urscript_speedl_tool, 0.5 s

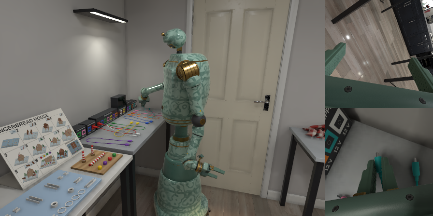R -204 529 2080, -17 80 57, 95 -2 31, 11. L 367 746 1137, 94 32 -14, 14 -72 -68, 110. Base. Camera 1437, 0 26 97, 100 -1 0

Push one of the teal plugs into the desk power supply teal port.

speedl(in_tool([0.088, -0.007, -0.080, 0.16, -0.44, -0.83]), a=5) # right
rq_move(255) # right
speedl(in_tool([0.000, 0.000, 0.000, 0.00, 0.00, 0.00]), a=5) # left
rq_move(0) # left
set_base([0.000, 0.000, 0.000])
